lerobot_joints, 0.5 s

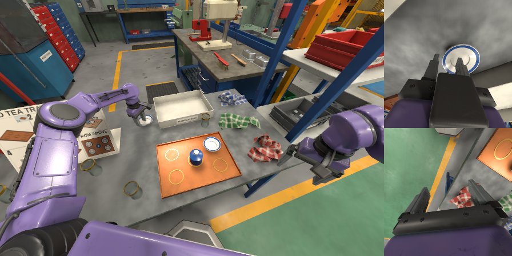R joints 158 79 40 131 69 118 -145, 361 -299 991, 0 0 -100, 45 89 0, 94. L joints 107 36 37 53 -28 -81 103, 628 416 833, 0 0 -100, 98 -21 0, 43. Torso joints 681. Base. Head 10 48. Camera 128 13 1396, 66 11 -74, 17 -99 0
{"right_j1.pos": 157.9, "right_j2.pos": 79.1, "right_j3.pos": 39.7, "right_j4.pos": 131.4, "right_j5.pos": 69.2, "right_j6.pos": 118.2, "right_j7.pos": -145.0, "right_grip.pos": 100, "left_j1.pos": 107.4, "left_j2.pos": 36.4, "left_j3.pos": 37.5, "left_j4.pos": 52.7, "left_j5.pos": -27.9, "left_j6.pos": -80.9, "left_j7.pos": 102.7, "left_grip.pos": 45, "t1.pos": 681.4, "forward.pos": 0.0, "left.pos": 0.0, "turn_left.pos": 0.0, "pan.pos": 9.6, "tilt.pos": 47.9}

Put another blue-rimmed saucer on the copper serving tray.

{"right_j1.pos": 157.9, "right_j2.pos": 79.1, "right_j3.pos": 39.7, "right_j4.pos": 131.4, "right_j5.pos": 69.1, "right_j6.pos": 118.3, "right_j7.pos": -145.0, "right_grip.pos": 100, "left_j1.pos": 105.6, "left_j2.pos": 35.9, "left_j3.pos": 37.3, "left_j4.pos": 51.8, "left_j5.pos": -28.1, "left_j6.pos": -79.1, "left_j7.pos": 101.6, "left_grip.pos": 45, "t1.pos": 681.4, "forward.pos": 0.0, "left.pos": 0.0, "turn_left.pos": 0.0, "pan.pos": 9.6, "tilt.pos": 47.9}
